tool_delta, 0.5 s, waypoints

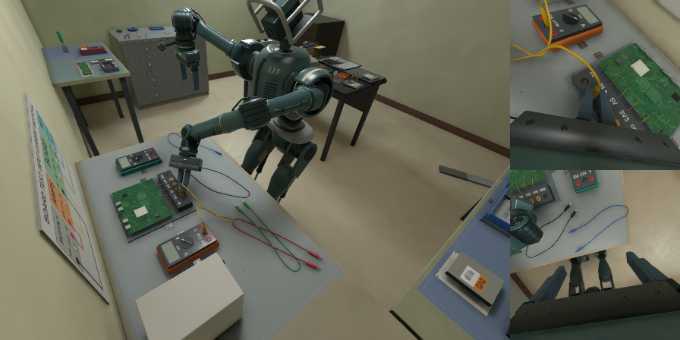R -240 384 959, 0 100 0, -57 0 82, 110. L -233 655 620, -12 71 -70, -99 -1 16, 10. Base. Camera 709, 4 66 75, 100 -6 0

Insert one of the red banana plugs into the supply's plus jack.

R500500500 L510493470501500494515 B500500500
